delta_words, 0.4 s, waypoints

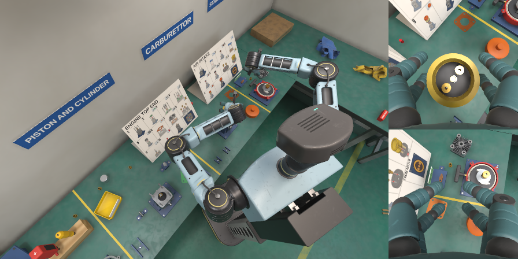R 348 885 830, 29 82 50, 87 -1 -49, 26, tips 19 -21 131, 19 21 131, -19 21 131, -19 -21 131. L 199 915 590, 4 76 65, 100 1 -7, 70, tips 18 43 131, 19 -43 131, -19 -45 131, -19 45 131. Base. Camera 1144, 0 90 44, 100 0 0

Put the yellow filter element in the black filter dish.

R right 0 tipaway 0 open 1i500500500m500500500r500500500 L down 5 away 1 open 1t500500500i500500500m500525497r500476498 B500500500
